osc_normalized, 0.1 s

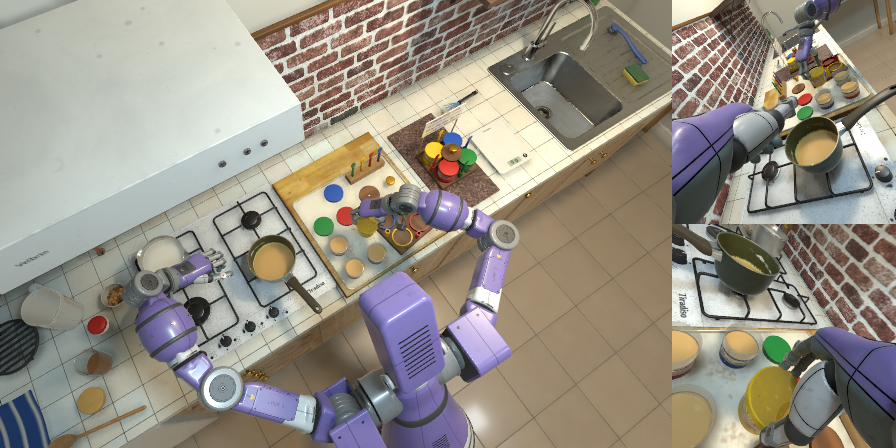R 536 -190 131, -1 0 -100, 68 73 0, 66, tips 15 7 125, 24 89 125, 6 88 125, -10 41 57. L 558 333 301, 0 -10 -100, -31 95 -9, 0, tips 65 -95 80, 23 -80 105, 5 -84 111, -13 -79 106. Base. Camera 114 193 1411, 34 -20 -92, -51 -86 1

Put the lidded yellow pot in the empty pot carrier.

[-0.079, -0.102, 0.053, -0.003, 0.001, 0.098, -0.07, -0.006, -0.012, 0.006, 0.000, 0.007, 0.000, 0.000, 0.007, 0.000, 0.000, 0.000, 0.000, 0.000, 0.000, 0.000, 0.000, 0.000, 0.000, 1.00, 0.000, 0.000, 0.000, 0.000, 0.000, 0.000, 0.000, 0.000, 0.000, 0.000, 0.000, 0.000, 0.000, 0.000, 0.000]
